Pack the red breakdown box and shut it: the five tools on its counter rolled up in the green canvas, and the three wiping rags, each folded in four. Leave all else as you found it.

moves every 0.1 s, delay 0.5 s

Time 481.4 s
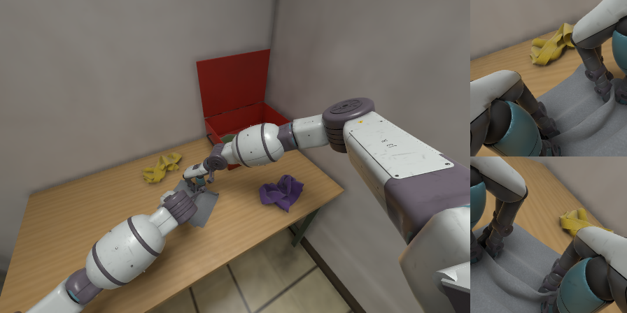C546 R452687374495599491405498530000t518546652i529562655m507567653e575575347 L439685347505599510581502442001t523458654i531438655m506434653e379641242 E488545

R500478501e504485502 L499479500
R500478502e504484502 L499479501
R501475501e505483502 L499476501
R501472501499501499500e507483501 L500473501499501500500
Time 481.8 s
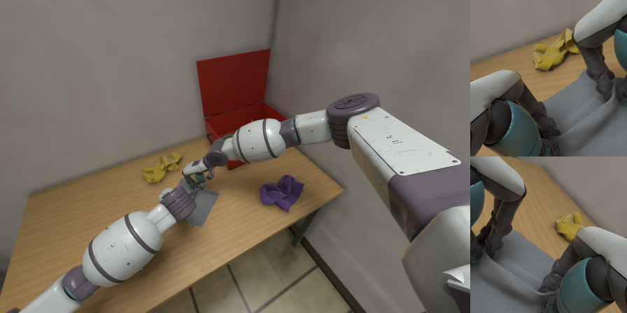C546 R453681374495599491405498530000t518546652i529563655m507567653e577572347 L439679347505599511581502442000t522455653i532437655m506437652e378640243 E488545

R502468501499502499500e507480501 L500469502499502499500
R502466502499503499500e508479500 L500467503499503499500
R504466501499503499500e509478500 L499468503499504499500
R504467502499504499500e510479499 L500467504499505499500
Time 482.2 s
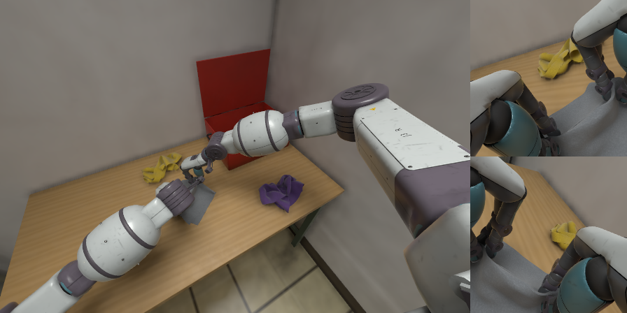C546 R452672375495599491405498530000t518546652i529563655m507567653e578566348 L439671347505599510581502442000t522455653i532437655m506437652e378638246 E488545

R505466503500505500500e510479498 L500468504499505500500
R506466503500505500500e511479498 L501466505500505500500
R509464503499506500500e513478497 L503465506500506500500
R512465504499507499500e516479496 L505464508499507500500
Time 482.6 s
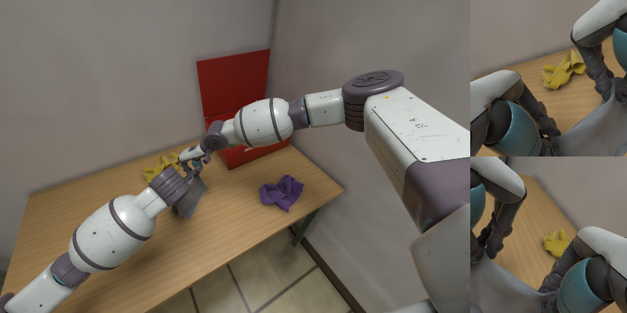C546 R453659375496599490406499533000t518546652i529563655m507567653e581559348 L439658348506599510580501439000t522455653i532437655m506437652e376635250 E488545

R516462507500508500500e519478493 L509462511499507500500
R521464508500508500500e523478491 L514465513499508500500
R526468509499508500500 L519468515500509500500
R528470510499508500500 L520469516500509500500
